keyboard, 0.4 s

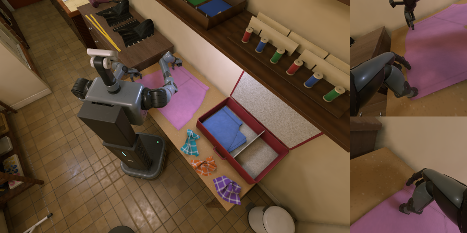R 19 1199 1176, 0 100 1, 77 0 64, 38, tips 17 9 124, 27 83 125, 6 44 75, -13 40 67. L -341 1202 1022, 18 96 -20, -71 -2 -71, 38, tips 17 -9 124, 27 -83 125, 6 -44 75, -13 -40 67. Base. Camera 1218, 0 88 47, 100 0 0

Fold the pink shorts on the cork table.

R> f4 x1 thumb 0 2 0 L> x1 thumb -2 0 0
